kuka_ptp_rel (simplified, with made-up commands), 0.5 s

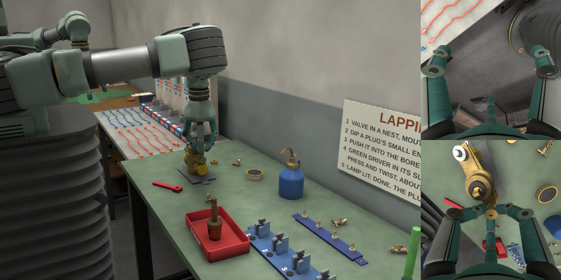R joints 98 18 -106 95 -110 91 -79, 499 -51 104, 0 -1 -100, 59 -81 0, 18, tips 0 -16 145, 14 10 145, -15 8 146. L joints 86 94 -62 138 -121 133 -92, 248 409 221, 0 0 -100, 0 -100 0, 142, tips 0 82 147, 71 -41 147, -71 -41 147. Torso joints 250. Base. Camera 104 -958 468, 40 86 -32, 90 -43 -3

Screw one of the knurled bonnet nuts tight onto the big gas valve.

R: PTP_REL {A1 -4.02, A2 0.72, A3 5.95, A4 -0.05, A5 -6.17, A6 6.42, A7 61.51}
R: GRIP(3.3)
L: PTP_REL {A1 0.01, A2 0.06, A3 -0.02, A4 0.04, A5 0.04, A6 -0.07, A7 0.02}
